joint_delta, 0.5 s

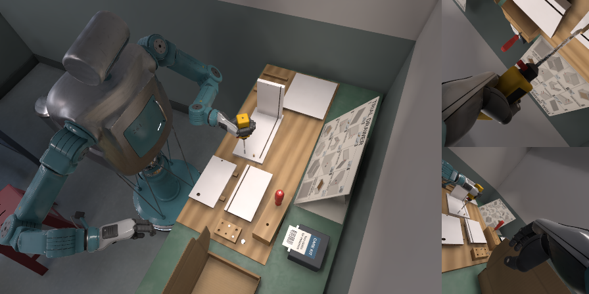R joints -18 66 49 124 106 -61 -23, 407 -356 306, 33 27 -90, 69 58 43, 23, tips 15 28 124, 24 66 125, 6 66 125. L joints 36 30 -59 127 -44 -82 -18, 519 183 240, 70 71 -3, -71 70 -5, 0, tips 20 -55 100, 21 -52 114, 5 -42 99. Torso joints 305. Base. Camera 801 -429 1172, -32 42 -85, 89 45 -11

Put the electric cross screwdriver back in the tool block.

R500499499500500500499501t500500500 L519487514513526483469500t505477478i499515492m501510487 B500500500
